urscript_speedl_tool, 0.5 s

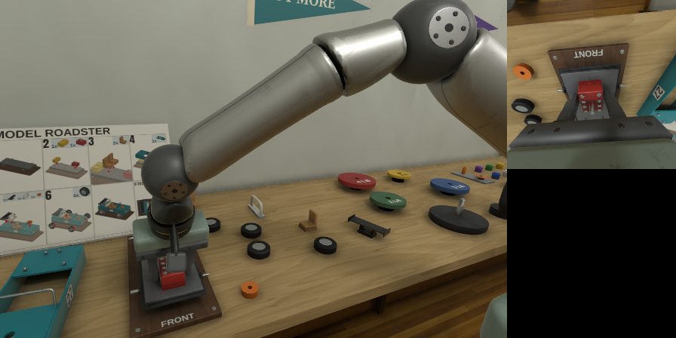R -137 338 441, -14 94 32, -92 0 -40, 48. Base. Camera 1250, 1 31 95, 100 -3 0

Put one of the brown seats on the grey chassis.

speedl(in_tool([-0.025, 0.000, -0.103, 0.00, 0.00, 0.00]), a=5)
rq_move(143)
set_base([0.000, 0.000, 0.000])
